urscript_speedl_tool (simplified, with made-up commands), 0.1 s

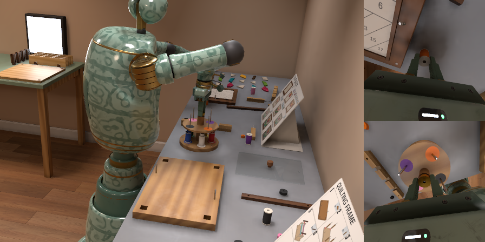R 128 621 1637, 1 100 -1, -35 0 -94, 29. L 191 732 2183, -1 100 0, 4 0 -100, 25. Base. Camera 778, 2 38 93, 100 -6 0

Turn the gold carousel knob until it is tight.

right: speedl(in_tool([-0.008, -0.003, 0.000, -0.01, -0.01, 0.11]), a=5)
right: rq_move(202)
left: speedl(in_tool([0.000, 0.000, 0.000, 0.00, 0.00, 0.00]), a=5)
left: rq_move(203)
set_base([0.000, 0.000, 0.00])
